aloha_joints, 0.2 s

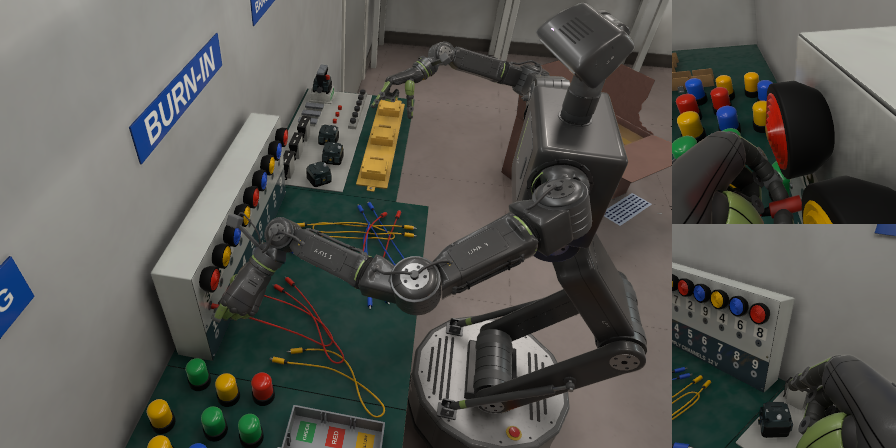R joints -4 71 16 110 106 -52 -2, 445 -324 236, 13 55 -83, 92 25 31, 72, tips 15 -12 123, 16 105 124, 6 44 75, -10 40 66, -21 39 60. L joints 68 37 -65 60 20 -78 130, 692 433 137, 60 5 -80, 6 -100 -1, 0, tips 16 -36 106, 18 -57 109, 7 -45 63, -10 -43 56, -22 -42 51. Torso joints 403. Base. Camera 283 1063 1030, 17 -72 -67, -97 -24 1
[1.183, 0.649, -1.139, 1.049, 0.344, -1.363, 2.271, 0.00, 0.016, -0.036, 0.106, 0.018, -0.057, 0.109, 0.007, -0.045, 0.063, -0.010, -0.043, 0.056, -0.022, -0.042, 0.051, -0.077, 1.231, 0.276, 1.920, 1.846, -0.912, -0.029, 0.75, 0.015, -0.012, 0.123, 0.016, 0.105, 0.124, 0.006, 0.044, 0.075, -0.010, 0.040, 0.066, -0.021, 0.039, 0.060, 0.403, 0.000, 0.000, 0.000]

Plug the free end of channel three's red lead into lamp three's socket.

[1.202, 0.608, -1.137, 0.992, 0.338, -1.340, 2.260, 0.00, 0.022, -0.060, 0.088, 0.024, -0.031, 0.088, 0.007, -0.045, 0.063, -0.011, -0.042, 0.056, -0.022, -0.041, 0.051, -0.072, 1.232, 0.270, 1.916, 1.847, -0.912, -0.032, 0.75, 0.015, -0.012, 0.123, 0.016, 0.106, 0.124, 0.006, 0.044, 0.075, -0.010, 0.040, 0.066, -0.021, 0.039, 0.060, 0.403, 0.000, 0.000, 0.000]
